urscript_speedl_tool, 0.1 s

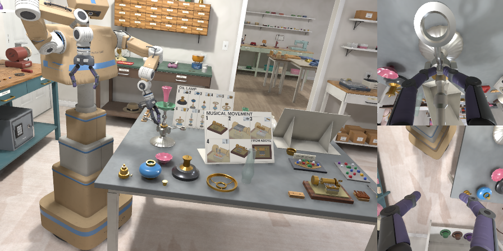R -462 376 1369, 0 100 0, 100 0 3, 77, tips 0 -47 146, 0 47 147. L -120 637 1650, 42 90 -15, 29 3 96, 7, tips 0 12 145, 0 -12 146. Base. Camera 766, 4 36 93, 99 -10 0

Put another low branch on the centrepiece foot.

speedl(in_tool([0.000, 0.000, 0.000, 0.00, 0.00, 0.00]), a=5) # right
rq_move(98) # right
set_thumb([0.000, 0.000, 0.000]) # right
set_index([0.000, 0.000, 0.000]) # right
speedl(in_tool([0.007, 0.003, 0.037, -0.02, 0.13, 0.00]), a=5) # left
rq_move(255) # left
set_thumb([0.000, 0.000, 0.000]) # left
set_index([0.000, 0.000, 0.000]) # left
set_base([0.000, 0.000, 0.00])
